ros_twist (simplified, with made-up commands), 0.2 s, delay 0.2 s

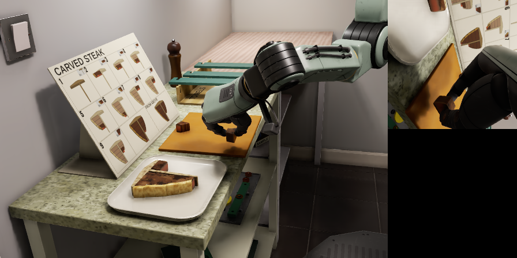R 406 284 55, 5 -64 -76, 100 9 -1, 6, tips 19 38 148, 21 72 150, 8 53 81, -13 48 73. Camera 156 1116 437, 35 -85 -39, -93 -35 -7

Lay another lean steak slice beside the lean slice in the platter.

twist: {linear: {x: 0.011, y: 0.023, z: 0.043}, angular: {x: -0.07, y: 0.09, z: 0.69}}
gripper: {position: 0.000}
thumb: {thumb_x: 0.000, thumb_y: 0.000, thumb_z: 0.000}
index: {index_x: 0.000, index_y: 0.000, index_z: 0.000}
middle: {middle_x: 0.000, middle_y: 0.000, middle_z: -0.006}
ring: {ring_x: 0.000, ring_y: 0.002, ring_z: -0.005}
